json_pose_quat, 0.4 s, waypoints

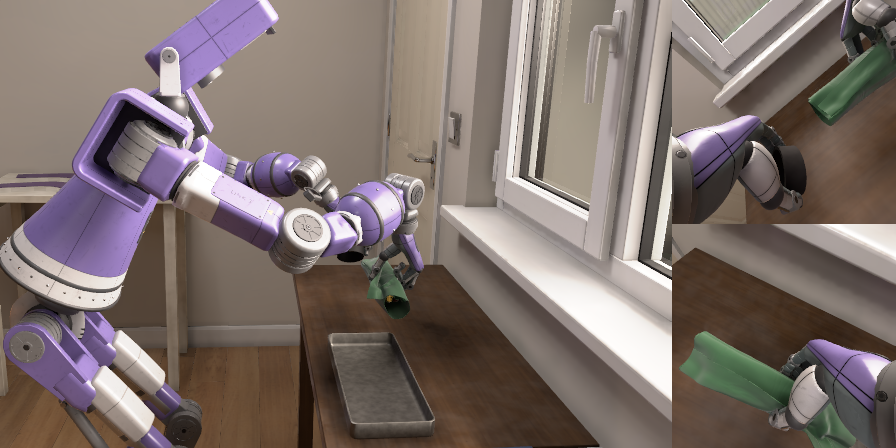R 554 -5 88, -54 18 -82, 83 -1 -55, 35, tips 14 17 125, 24 69 126, 7 65 126, -10 43 56. L 507 236 91, 3 3 -100, -100 9 -2, 62, tips 15 -9 124, 21 -86 125, 4 -86 125, -12 -81 122. Base. Camera 271 -1420 584, 12 96 -25, 99 -11 3
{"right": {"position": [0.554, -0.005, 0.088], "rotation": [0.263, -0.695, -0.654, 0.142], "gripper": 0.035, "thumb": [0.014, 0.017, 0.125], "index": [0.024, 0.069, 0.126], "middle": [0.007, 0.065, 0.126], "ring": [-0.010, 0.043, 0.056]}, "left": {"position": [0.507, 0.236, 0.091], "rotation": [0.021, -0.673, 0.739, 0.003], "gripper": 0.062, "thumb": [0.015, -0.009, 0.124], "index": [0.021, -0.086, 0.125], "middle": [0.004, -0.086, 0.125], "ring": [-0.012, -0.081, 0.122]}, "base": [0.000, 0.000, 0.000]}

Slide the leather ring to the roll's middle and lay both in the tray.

{"right": {"position": [0.554, -0.006, 0.090], "rotation": [0.270, -0.693, -0.651, 0.153], "gripper": 0.021, "thumb": [0.016, 0.042, 0.120], "index": [0.023, 0.057, 0.123], "middle": [0.006, 0.055, 0.122]}, "left": {"position": [0.524, 0.220, 0.095], "rotation": [-0.072, -0.671, 0.729, -0.115], "gripper": 0.047, "thumb": [0.016, -0.028, 0.122], "index": [0.021, -0.074, 0.124], "middle": [0.004, -0.079, 0.124]}}
